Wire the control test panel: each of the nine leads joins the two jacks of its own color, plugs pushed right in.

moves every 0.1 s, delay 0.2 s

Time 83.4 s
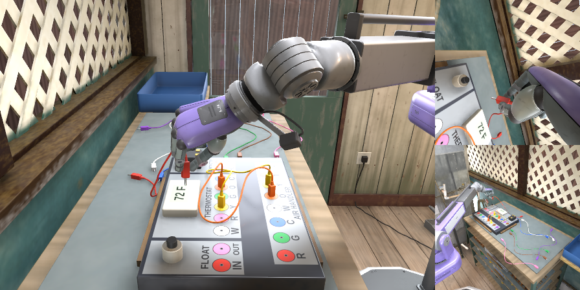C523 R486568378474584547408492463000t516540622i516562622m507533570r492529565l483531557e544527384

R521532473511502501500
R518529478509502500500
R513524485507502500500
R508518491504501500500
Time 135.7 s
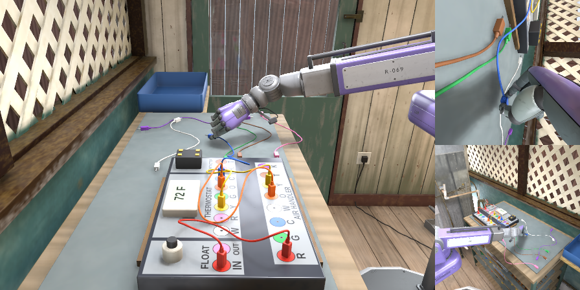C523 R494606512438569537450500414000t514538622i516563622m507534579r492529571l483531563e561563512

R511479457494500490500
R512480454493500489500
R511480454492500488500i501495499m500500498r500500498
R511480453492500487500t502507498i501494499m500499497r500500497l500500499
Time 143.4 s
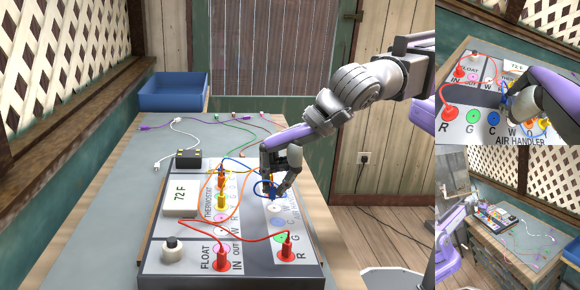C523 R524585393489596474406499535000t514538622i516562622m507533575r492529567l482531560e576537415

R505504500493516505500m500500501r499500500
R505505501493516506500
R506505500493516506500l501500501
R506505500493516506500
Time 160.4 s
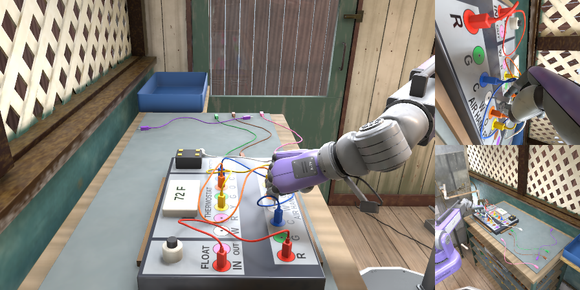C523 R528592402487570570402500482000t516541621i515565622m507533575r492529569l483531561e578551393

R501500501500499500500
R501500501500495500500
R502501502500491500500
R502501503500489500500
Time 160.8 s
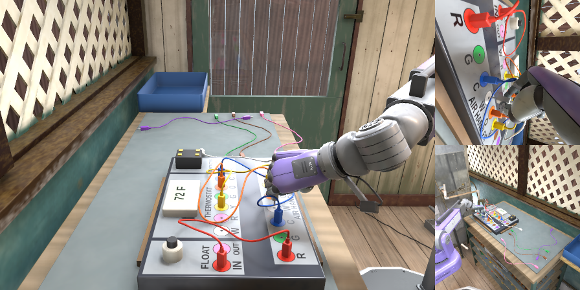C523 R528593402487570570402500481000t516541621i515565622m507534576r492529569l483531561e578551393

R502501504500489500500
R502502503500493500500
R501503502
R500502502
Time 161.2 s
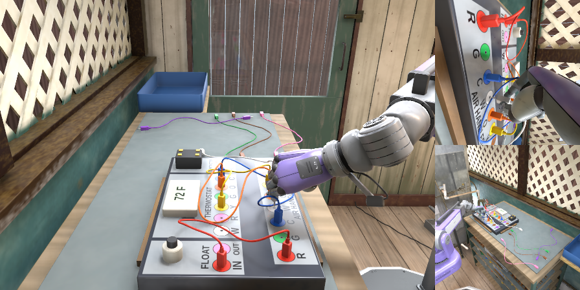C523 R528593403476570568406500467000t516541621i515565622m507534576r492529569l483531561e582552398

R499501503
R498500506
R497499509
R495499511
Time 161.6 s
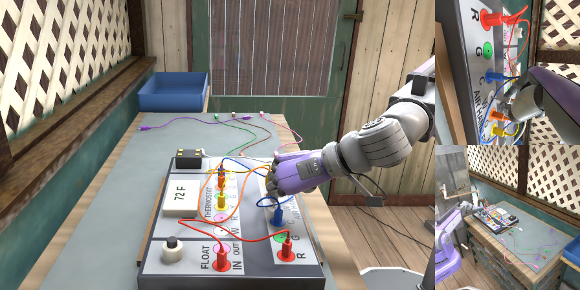C523 R527594404476570568406500466000t516541621i515565622m507534576r492529569l483531561e583553400

R495499512
R497498509
R499497504
R502495496
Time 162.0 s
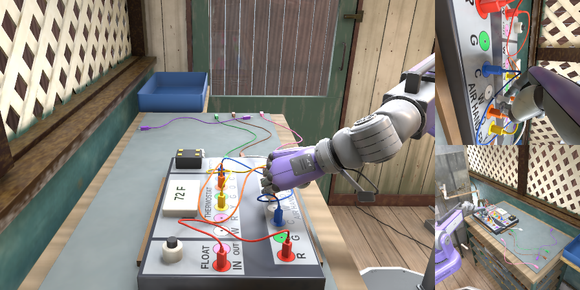C523 R525594408476570568406501466000t516541621i515565622m507534576r492529569l483531561e581552403

R505495490
R507497488
R506499490
R504500494
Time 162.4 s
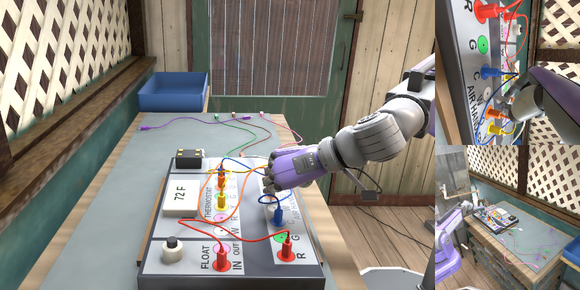C523 R527593406476570568406500466000t516541621i515565622m507534576r492529569l483531561e582551402

hold
hold
hold
R500500500503500501500
R501501499505500503500
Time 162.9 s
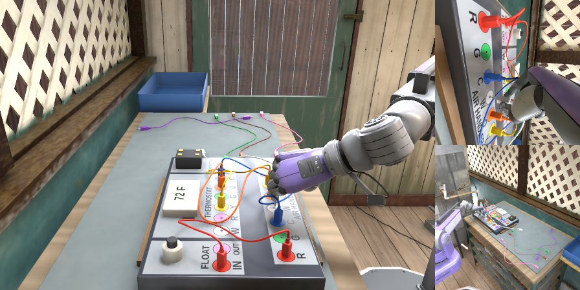C523 R528593403476570568406500466000t516541621i515565622m507534576r492529569l483531561e583552399

R501503500504500502500
R501504501501500500500
R500503502493500497500t500506498i501493499
R500501503486500495500t500507498i501492499m500499499r500500497l501500500
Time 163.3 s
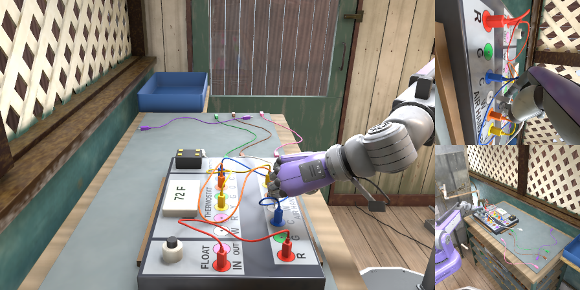C523 R528594403474566571406500466000t516541621i515565622m507534576r492529569l483531561e583554397

R500499504482500494500t500508497i501490498m500499497l501500499
R500498503482500494500t500504498i501495499m500499498
R499498504482500494500i501495499m499500500l500500501
R499499504482500493500m500500501r499500500
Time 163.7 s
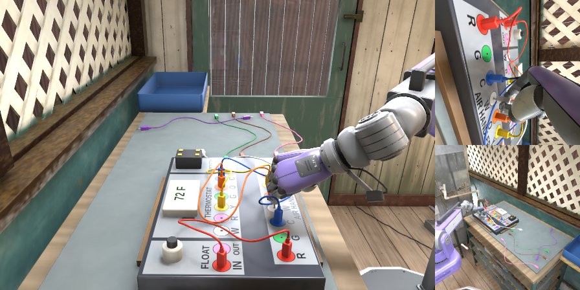C523 R528595403478578559406500466000t515541622i515564623m507533575r492529568l483531560e582550403

R499498504482500493500m500500502l500500502
R499498504482500494500
R500499504482500494500
R500499504483500494500
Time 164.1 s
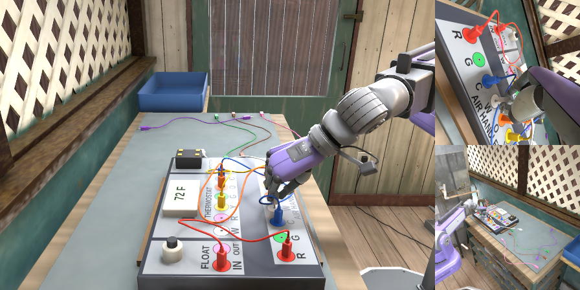C523 R528595403487592536406500466000t515540621i516564622m507533575r492529568l483531560e579545414

R500499503489500496500
hold
hold
hold
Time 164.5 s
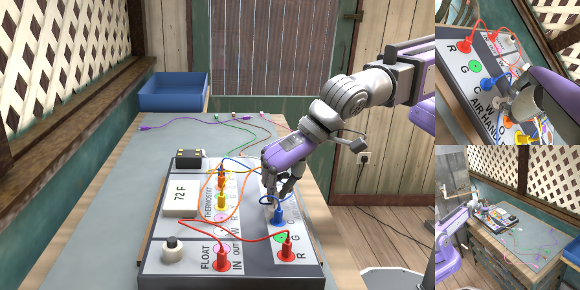C523 R528595404495599514406500466000t515540621i516564622m507533575r492529568l483531561e576543423

hold
R500500501
R500501501
hold
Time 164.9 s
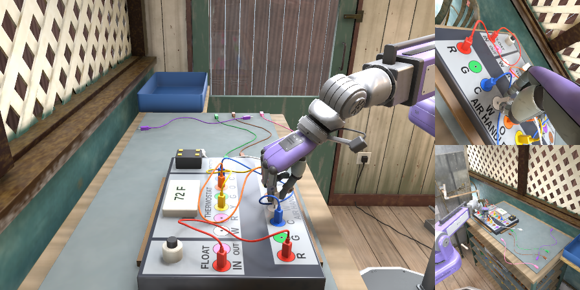C523 R528595404495599514406500466000t515540621i516564622m507533575r492529568l483531561e576543423

R501500501t501506498i501493499
Rt501507498i501492499m500500499r500500498
Rt501509497i501491498m500500498r500500497l501500499
R501501501500500501500t503518492i503481495m500500499l501500500
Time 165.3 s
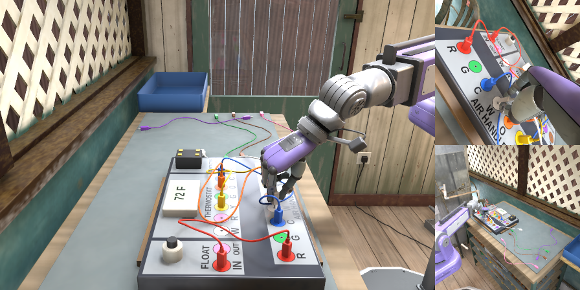C523 R528595404495599514406500466000t515540621i516564622m507533575r492529568l483531561e576543423

R501502502499500502500t505531483i506467487
R501503502499500502500t507540473i509457478m500500499r500501498l501500500
R501506501499500502500m500500498r500500497l501500499
R501509501499500502500m500499497l501500498
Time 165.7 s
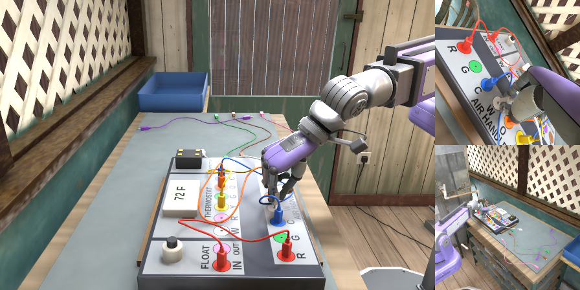C523 R528596404493599514406498466000t515541621i516563622m507533574r492529567l483530560e577544424

R501509501t508539473i509457477m500499497r500500497
R501509502500500501500
R501510502
R500508502
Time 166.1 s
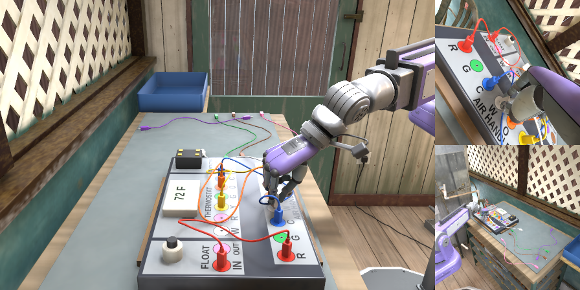C523 R528597404490599512406495466000t514543621i516563622m507533572r492529565l483530558e578546424

R500508502
hold
hold
R500505503t508535477i509458480m500500498r499500498l501501500
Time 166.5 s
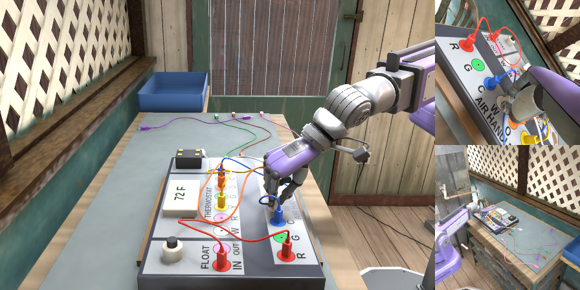C523 R528599403489599512406494466000t514543620i516564622m507533571r492529564l483530557e579547424

R499502503t506529483i506465486
R499500502t505525487i505470489
R499497502t504522489i504474491
Rt504520491i503476493
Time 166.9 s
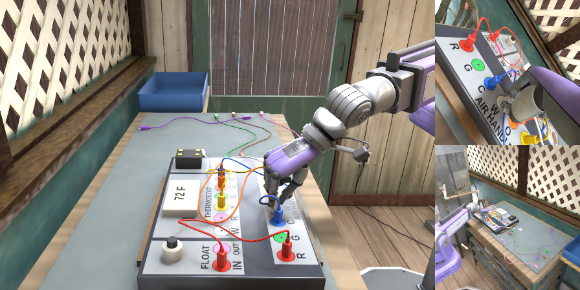C523 R528598403490599513406495466000t514543621i516564623m507533570r492529564l483531557e579547424

Rt503516493i499482495
Rt506518493i494485495
Rt507520492i499482494
Rt507520492i500483494r500500499l500500501
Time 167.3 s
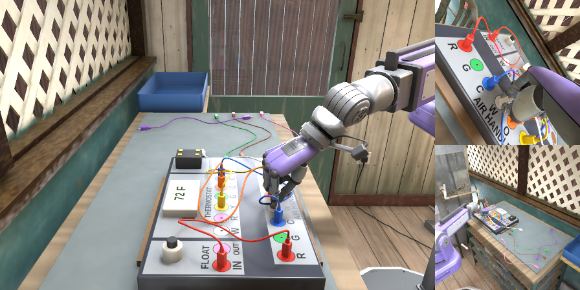C523 R528598403490599512406495466000t510541621i519561622m507533570r492529564l483531557e579546424

Rt506512495i500487496m500500503r500500503l501500503
R500500503t505499499i500496499m500500508r500501507l501499507
Rt505489500i500502500m500501509r499502512l500501509
Rt504488500i499503500m499503513r499502510l499502511
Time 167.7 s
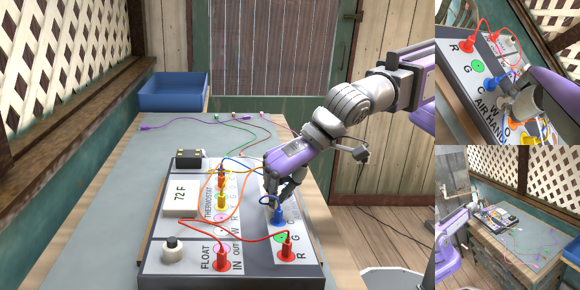C523 R528598403490599512406495466000t510541622i516563622m507533570r492529564l482531557e579546424

Rt503489500i499503500m499503510r499502509
Rt500495500m499503509l500501505
Rt500499500
R500498501m500503506r499500500
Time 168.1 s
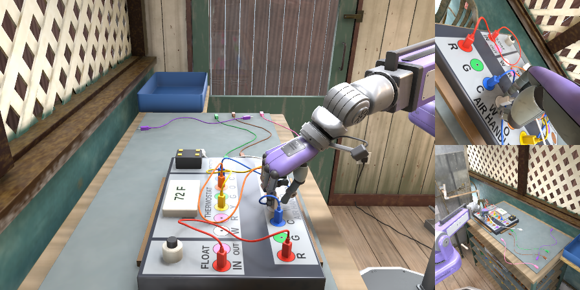C523 R528598404490599513406495466006t515530622i515566622m506535582r491531576l482532568e579546424

R501492501r500500499
R501484500i500499500
R502473499
R501466501m500499499
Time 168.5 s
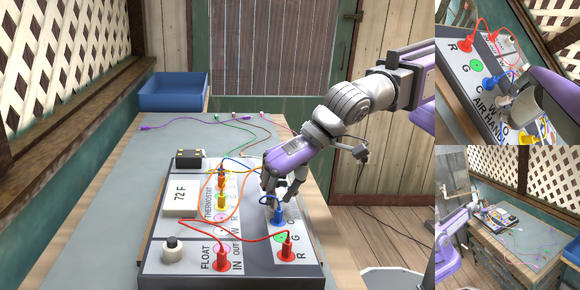C523 R528597404490599513406495466009t515529622i515568623m506537588r491532579l482532570e579545424

R499463507501500499500i500499500m500499497
R494466514503500498500t500502499i500501500m500498497
R488475525504501498500t500499500i500504500m500499498
R483486535505501499500t500499500i500502500
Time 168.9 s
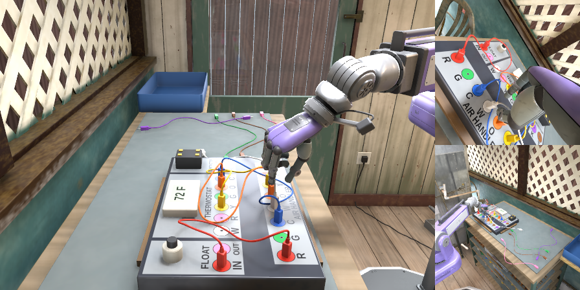C523 R528584404490599513406495466008t515529622i515566623m506537589r491532579l482532570e579535425

R479495543506501500500t500508498i501493499m500499498r500499498l501500499
R477501547506501501500t502521493i503478495m500498496r500499496l501499497
R476504548506501502500t504534484i506465487m500498496l501499496
R477505548506501502500t500491502i499508501m500500499r500500499l501500500
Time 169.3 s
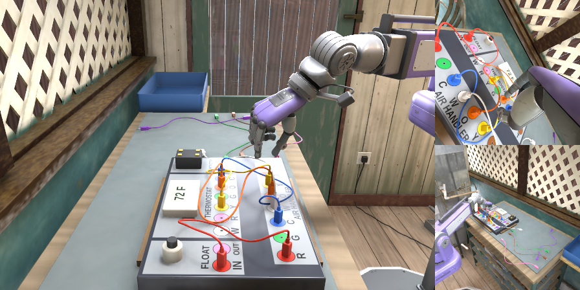C523 R521576418493598520406500467007t515530621i515567622m506536587r491532578l482532570e572528432

R477506548506501502500t499484505i498515503m500501503r500500502l500501502
R477508547506500502500
R477510547506500502500r500500501l500501502
R477512548506501503500l500500502
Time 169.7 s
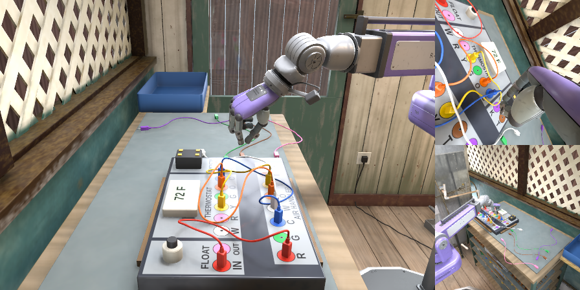C523 R511579439491596528405500468000t516536620i516561622m506535584r491531577l483532568e564531445

R478513548506501503500l500500502
R478514547506501502500
R478516546506501502500
R478518546506501503500
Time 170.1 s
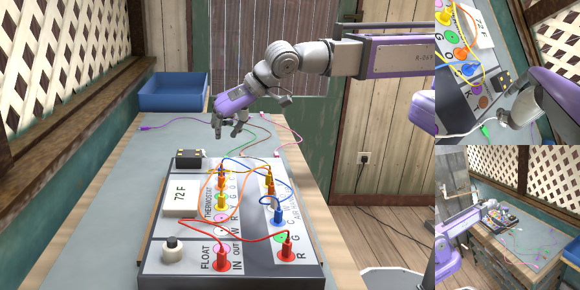C523 R499585462488592537405500469010t515527622i515567623m506536587r491531578l482532570e554537461

R480519543506501502500
R482519538505501502500
R486518529504500502500
R491515521
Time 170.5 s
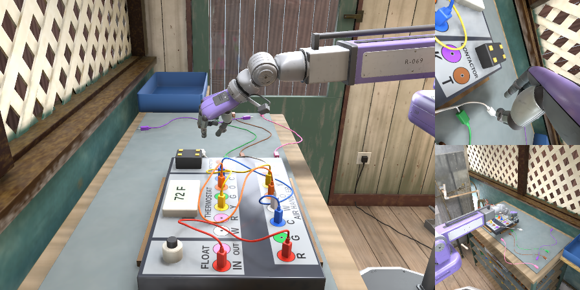C523 R491592479487589544405500470010t515527622i515567623m506536587r491531578l482532570e548543471

R495510512502500501500
R498506505
hold
hold
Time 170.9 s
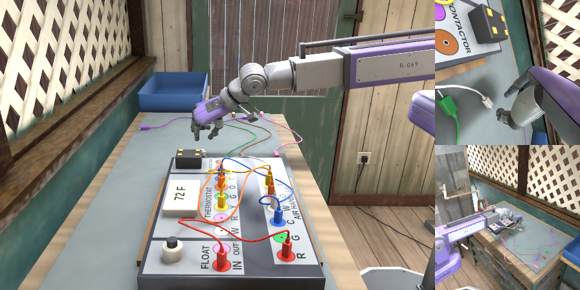C523 R486599489485587548405500470010t515527622i515567623m506536587r491531578l482532570e544550477

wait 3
R501499500
R501499499
hold
hold
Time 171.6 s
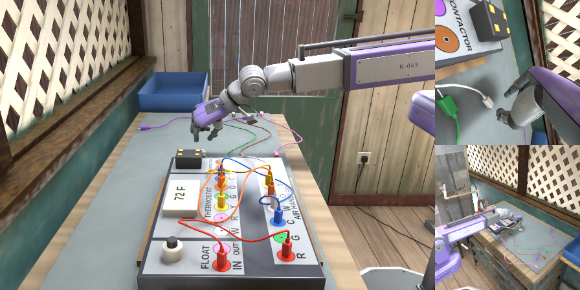C523 R486599489485586548405500470010t515527622i515567623m506536587r491531578l482532570e544550477

R501502501502501501500
R501505500505501502500
R502511499509501502500
R502515499512501503500
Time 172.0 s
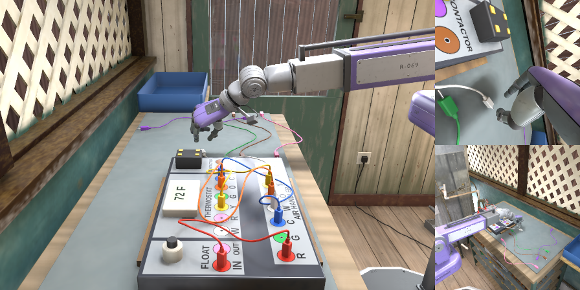C523 R486599488485586549404500471010t515527622i515567623m506536587r491531578l482532570e544551476

R501517498512501504500
R501515498509501503500t500503500i500502501
R501512500505500502500t500506500i500499500
R501510500503500501500i500497500
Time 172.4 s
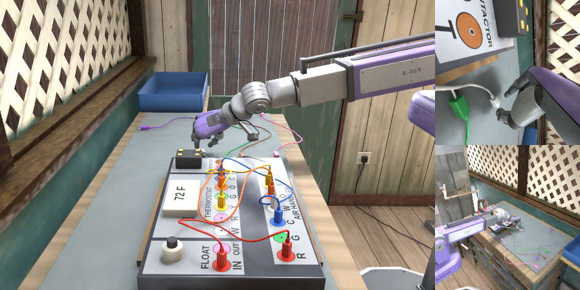C523 R486605488482577562404500472010t515527622i515567623m506536587r491531578l482532570e545559470

R501506501t499505500i500495500
R501503501t499505500
R501501501t500504500i501496500
Rt501504500i501495499
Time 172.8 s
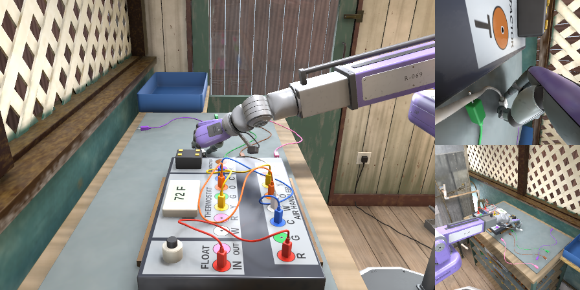C523 R486610488481573566404500472003t515533622i515566623m506536587r491531578l482532570e546564468

Rt501505499
Rt501506499i500496499
Rt502504498i500499500
Rt502508497i501495499m500499497r500499497l501500498
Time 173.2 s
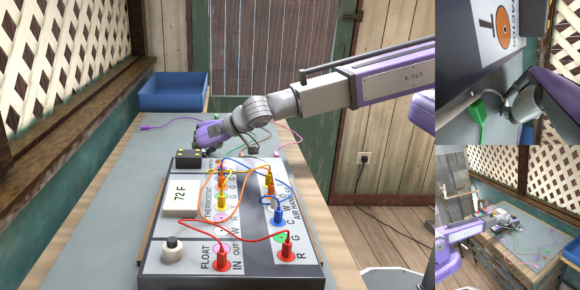C523 R486610488481573566404500472000t514535623i516561622m506536587r491531578l482532570e546565468

Rt502509496i501493498m500498496r500499496l502499496
Rt501504498i500495499m500498496
Rt501504499m500498496r500499496l501499496
Rm501498496r500499496
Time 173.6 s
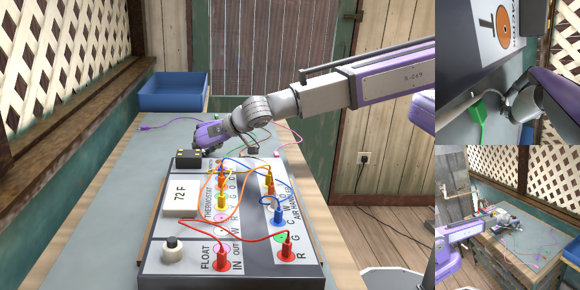C523 R486610488481573566404500472000t514537622i516561622m506535585r491531577l482532568e546565468

Ri501495499m501499496r500499496l501500498
R501498501498501500500m500499496r500499496l501500498
R501495501497502499500
R502490500495503499500
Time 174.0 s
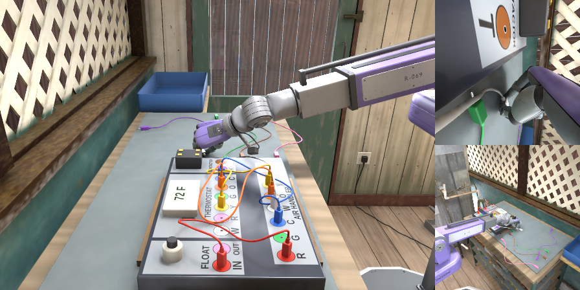C523 R486610488481573566404500472000t514537622i516561622m507533581r492529573l483531564e546565468

R503486497493505499500m500500498r500500497
R508482491491507498500
R514479484490508498500
R520478477490508498500
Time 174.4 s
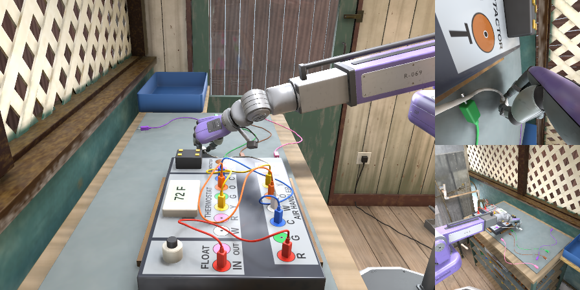C523 R487607487485578561403500477000t514537622i516561622m506533578r492529571l483530562e545560468

R523479472490507499500
R525480469489508499500t501507498i501494499m500500499r500500497l500501499
R524481469488508499500t501508497i501493498m500500497l500501498
R521482469487509499500t501509497i501491498m500499496r500500496l501500498
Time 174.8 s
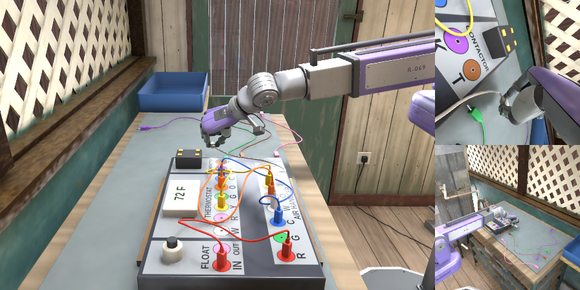C523 R494599477494586550401499488000t514537622i516561622m506533577r492529570l483530562e550550462

R519483470487510499500t501509496i501490497m500499496r500500496l501500498
R516483472486510500500t501510496i501489497m500500496r500500496l501500498
R514484472486510501500
R512485472486510501500t501511496r500500497l500500499
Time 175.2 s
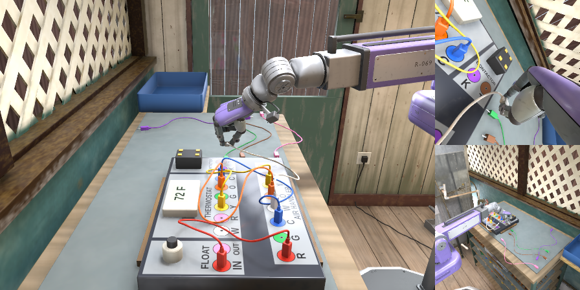C523 R504591463500594534400499502000t514537622i516561622m507532573r492529567l483531559e556541455

R511485471486511502500t501509497i501492498
R510486471486510502500t502510497i502490498
R509488471486510503500t501509497i501491498m500500499
R507490471486510504500t502510496i502490497
